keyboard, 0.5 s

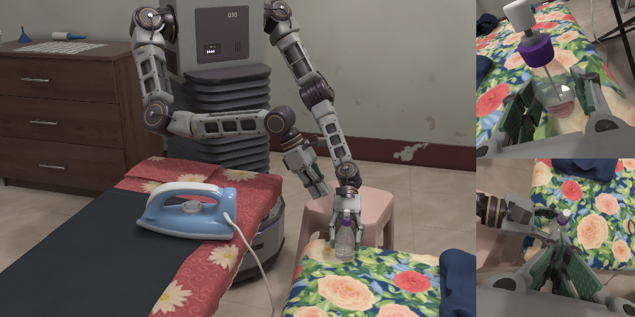R 221 588 1154, 48 84 -24, -46 1 -89, 0. L 293 726 1112, -20 47 -86, -97 1 23, 55. Camera 781, -1 39 92, 100 2 0

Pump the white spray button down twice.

R> d61 r9 s41 L> d1 f1 x11
